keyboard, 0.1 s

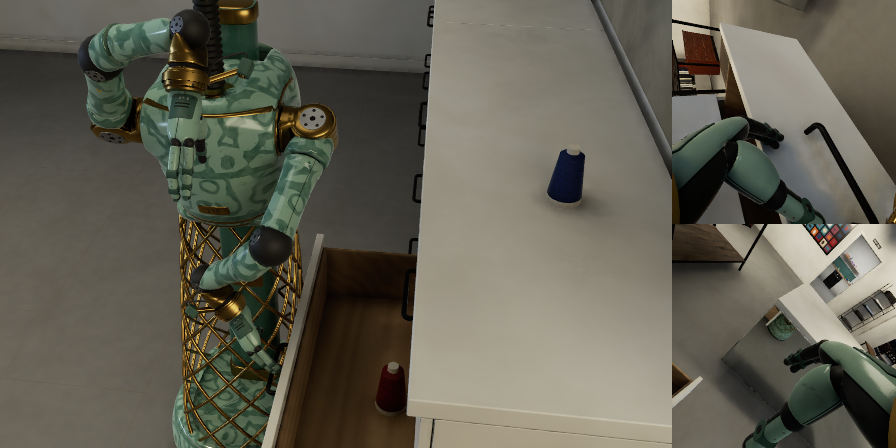R -200 554 917, 0 100 0, -13 0 -99, 81, tips 13 -10 103, 18 89 104, 3 90 105. L -130 1069 1094, 48 78 39, -39 -21 89, 81, tips 12 11 103, 18 -89 104, 5 -87 106. Camera 1631, 0 57 82, 100 -1 0

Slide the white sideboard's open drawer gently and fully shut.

R> d1 L> d17 s2 k1 l1
